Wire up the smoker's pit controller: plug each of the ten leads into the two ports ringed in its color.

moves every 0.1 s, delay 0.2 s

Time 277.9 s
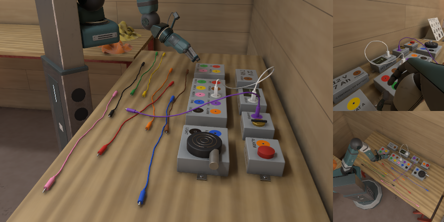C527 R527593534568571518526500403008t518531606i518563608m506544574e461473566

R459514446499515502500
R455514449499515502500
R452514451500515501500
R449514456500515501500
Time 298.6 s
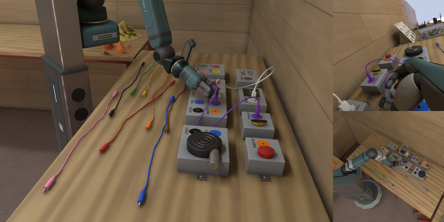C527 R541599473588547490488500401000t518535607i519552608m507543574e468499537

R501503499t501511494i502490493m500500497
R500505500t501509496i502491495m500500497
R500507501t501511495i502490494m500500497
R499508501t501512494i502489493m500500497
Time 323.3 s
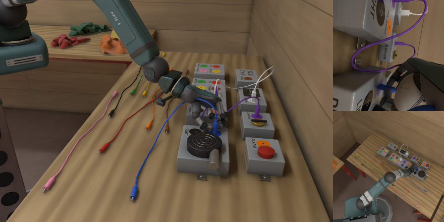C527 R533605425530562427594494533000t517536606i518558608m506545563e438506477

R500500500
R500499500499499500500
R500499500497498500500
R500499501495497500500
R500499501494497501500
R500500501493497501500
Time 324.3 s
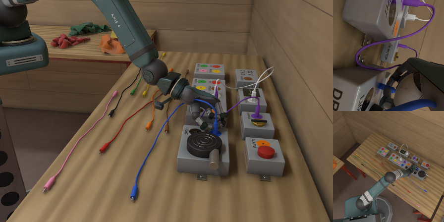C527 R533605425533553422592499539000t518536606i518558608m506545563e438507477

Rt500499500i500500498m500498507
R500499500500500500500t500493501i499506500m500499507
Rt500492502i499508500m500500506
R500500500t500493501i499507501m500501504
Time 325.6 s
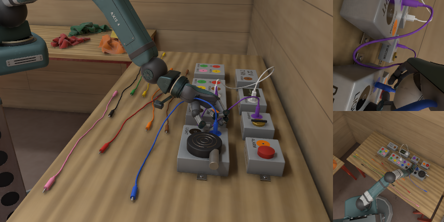C527 R533603425534551421592500540010t518529606i518565608m506544574e438506477

hold
R498495505500499500500
R496489509
R494481514500498500500
R491476517500498500500
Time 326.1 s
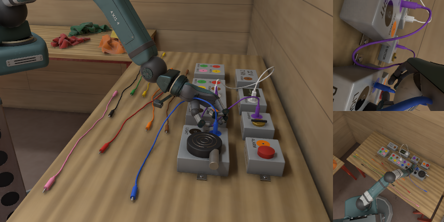C527 R533602426535551422592500540010t518529606i518565608m506544574e437505477

R482472520500498500500t500504499i501496498m500500499
R471473522t500501500i500499500m499500500
R459477525500499500500t501505498i501495498m500500499
R450483525t500499501i500501501m500500501
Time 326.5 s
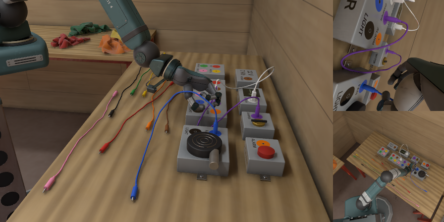C527 R527592434537551422591500543007t518531606i518563607m506544574e433495482

R445491514503503501500t500499501i500501501
R445498499506507502500
R457508475509511503500
R470516455512515503500
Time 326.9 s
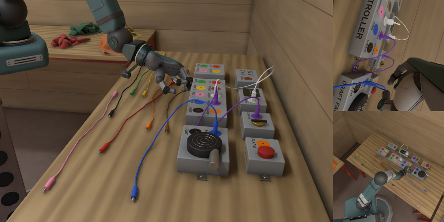C527 R506586442535553423591499541007t518531606i518563608m506544574e422480487

R476521444514518503500
R477521442513518503500
R476521442512518502500
R477521443511517501500
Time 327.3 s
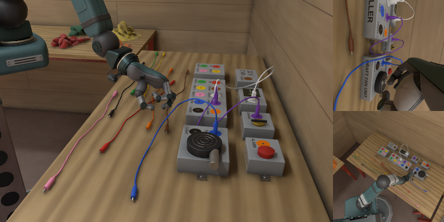C527 R493593424516568428598498519008t518531606i518563608m506544575e418479480

R478520445511517501500
R479518449510515501500
R481516455508513500500
R484514463506511500500
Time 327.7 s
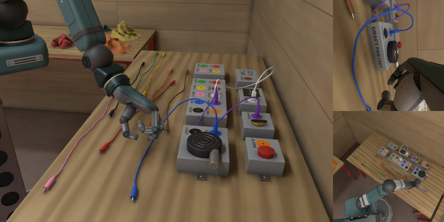C527 R483602401498579439600498494008t518531606i518563608m506544575e417486468

R487511471505509500500
R491507479504506500500
R495503488
R498501496500501500500
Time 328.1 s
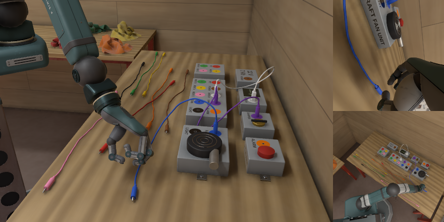C527 R477608387489584447598500479008t518531606i518563608m506544575e416493459

hold
hold
R503504495
R507510489
R510515485
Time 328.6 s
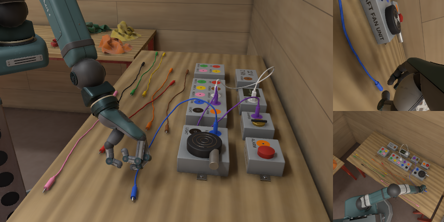C527 R476608385488585448598500478008t518531606i518563608m506544575e415494458

R511518484
R509519488
R505519494500500499500
R502514499
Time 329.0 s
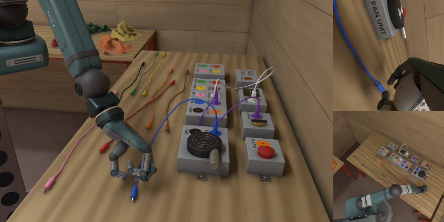C527 R480614379488585448597500478008t518531606i518563608m506544575e418502454

R500509500t500504500i500496500
R500504500500500500500t500503499i500497499m500500499
Rt500505498i500495498m500500497
Rt501508496i501493496
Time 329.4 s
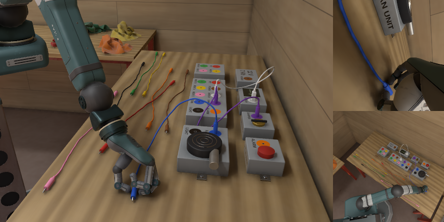C527 R481620378488585448597500477007t518531606i518563608m506544575e420507452

R500502501499499500500m500500497
R500501501496497500500i501494498m500500497
R499501501492494501500m500500497
R499501501488492502500t500506498i501493498m500500497
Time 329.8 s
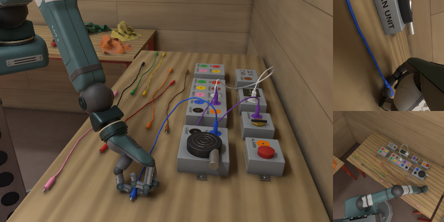C527 R481620378488584448597500477000t518536605i518559606m506544571e420508452

R499502501485490503500i501493497m500500497
R499502501485491503500i501492497m500500497
R499502501488493502500
R499501500493496501500t500507497m500500497
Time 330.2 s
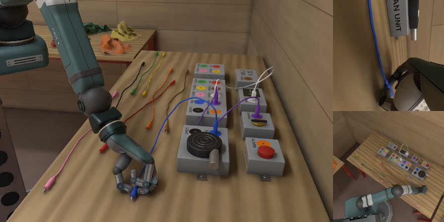C527 R481620378493575434599499488000t518536605i518559607m506544567e420508452

R499499499
R499494499
R499489499t501507497i502492496m500501499
R499483500500500500500t501504498i501495497
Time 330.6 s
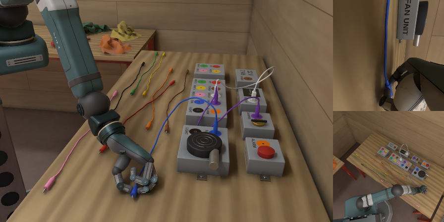C527 R481619378496567426600500495000t518536605i518559608m506544564e421509452

R500481500t500502499i500497498m500501499
R501487500i500497498
hold
R500499500m500500501
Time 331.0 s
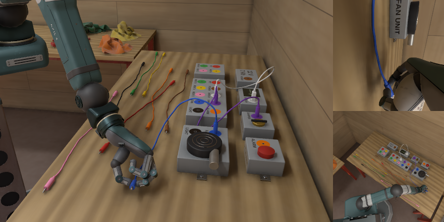C527 R481613377496567426600500495001t518536605i518558607m506545563e419504454

hold
hold
R501490503
R503478506501500499500
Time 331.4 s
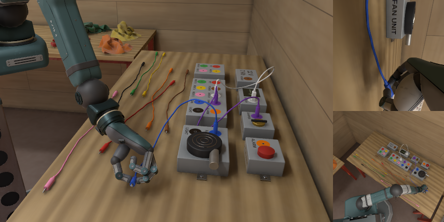C527 R481612377496567426600500495001t518536605i518558607m506545563e419503454

R505464510502500497500
R508458515503501496500
R515458528506501494500
R521464541508500491500
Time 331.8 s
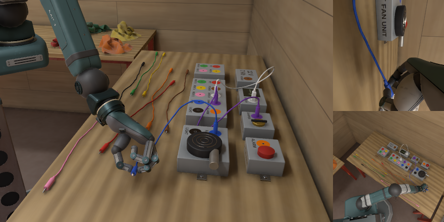C527 R482604380497568426600498495001t518536605i518558607m506545564e417497457

R526477551510500489500
R528490554511500488500t501504499i501496498
R530497556513500488500i501495497m500500499
R530497557514500488500t501505498i501494497
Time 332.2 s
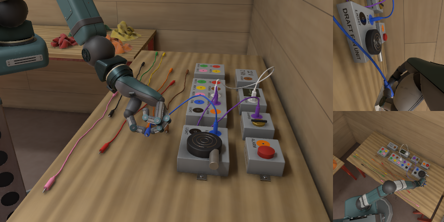C527 R491589396506575434599487493001t518536605i518558607m506545564e415485468

R530496557516502487500t500506497i501493496
R529494554519504486500t500507497
R525494545521507485500
R521495536523509484500t501508497i502492496
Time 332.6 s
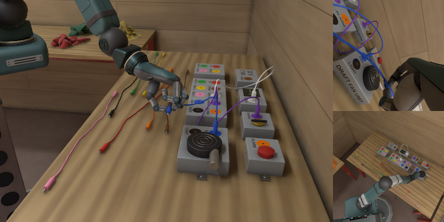C527 R503588420519585450595471487001t518536606i518558607m506545563e418482477

R518494531524511484500
R517494529524511484500
R516494527524511485500
R516495527524510485500
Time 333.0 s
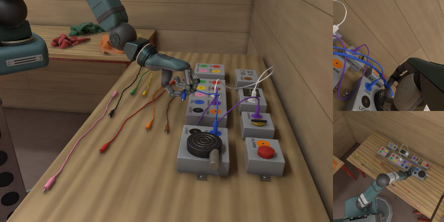C527 R513586437534591476584459464000t518536606i519558608m506545563e420481482

R515496526525510485500
R515497526526510486500
R514497525526510487500
R514497525526509487500
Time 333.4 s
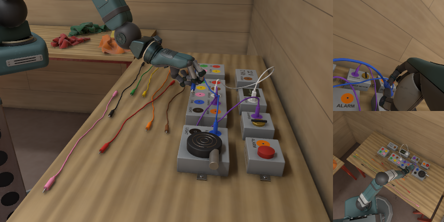C527 R520583449552586501567460438000t518536606i519558608m506545563e422481486

R513499524526509487500
R513503524526508487500t500506497
R511513521523507489500t501507497i501492495
R509524517519506492500t501506497
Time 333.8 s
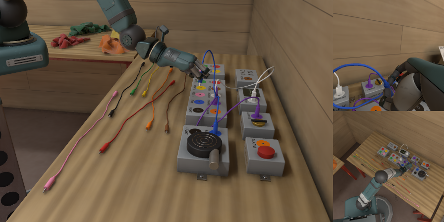C527 R526582460568570523551477417000t518537606i519558608m506545563e426483489

R506526512514504494500t501503499i500495497
R504522508508502496500t500502499i499496497
R502513504504501498500
Ri501496498m500500501
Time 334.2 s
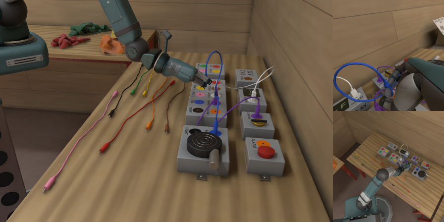C527 R530589468578552534541496409000t518536606i519558608m506545563e432490489

hold
hold
hold
hold
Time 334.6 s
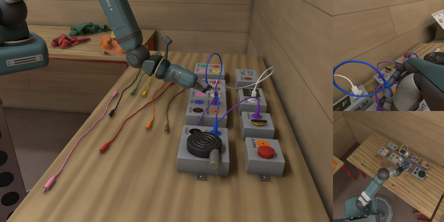C527 R531592469580549535540499409001t518536606i519558607m506545563e435493489

R500500499
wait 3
R497500505
R495502510500499500500
R493504514501498500500
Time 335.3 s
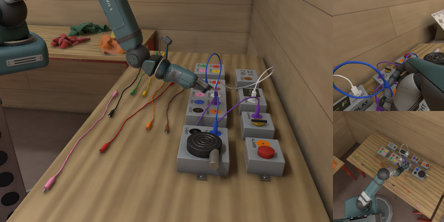C527 R531592469580550535540499409001t518536606i519558607m506545564e435493489

R492506516501498500500
R494512513
R496517508
R499518504
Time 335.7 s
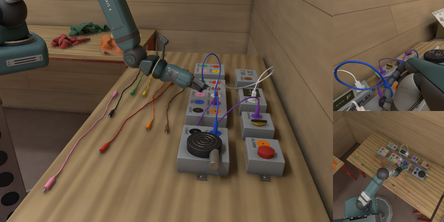C527 R528594474579549537542500409001t518536606i519558607m506545564e435492491

R500515501
R500510500500500500500
R500506500
R500504500
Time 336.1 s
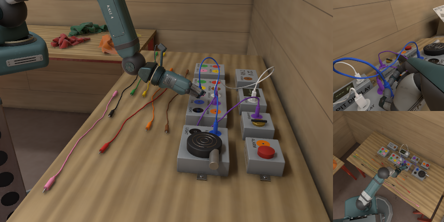C527 R527601476579549538543500410001t518535606i519558607m506545564e438497491

R500504500
R500504500
R500504500
hold
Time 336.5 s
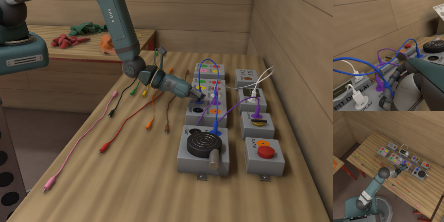C527 R527603476579549538543500410001t518535606i519558607m506545564e439499491

Rt500504499
Rt500505498i500495497m500500499
Rt501506498i501494497
R500502500t501509496i502491495m500500501
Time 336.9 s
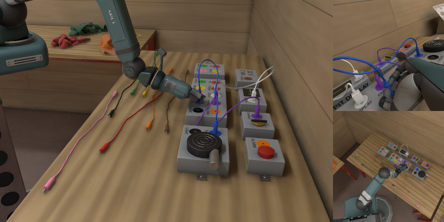C527 R527604476579549537543500410001t518536606i519558607m506545564e439500491

R499503500t502517490i504484489
R499505501t503526482i505476481
R499507501t503527481i505476480
R499508501i506475480m500500499
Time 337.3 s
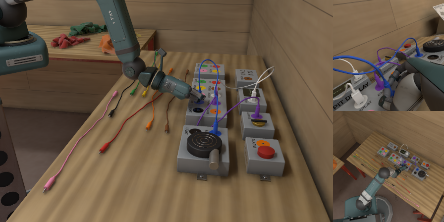C527 R527604476579549537543500410000t519536606i519558607m506545564e439500490

R498508501
R498508501t502526480
R498509502m500500499
R499510503
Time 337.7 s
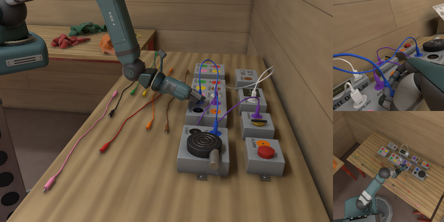C527 R527605476579548537543499410000t520537606i519559607m506545564e440501490

R498510503
R495510503t501523483i506474479
R495511501501500502500t501524482i506475481
R496512501
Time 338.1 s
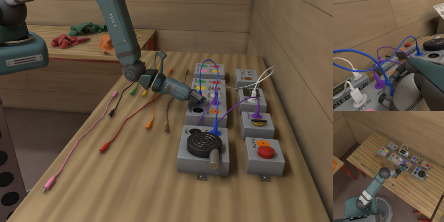C527 R528605476579548537543499410000t521539605i519559608m506545563e440502490

R496512501
R496512502
hold
R495512502
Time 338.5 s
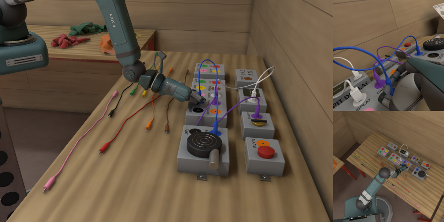C527 R528606476579548537543499410000t522540604i518559608m506545563e441502490

hold
hold
hold
hold
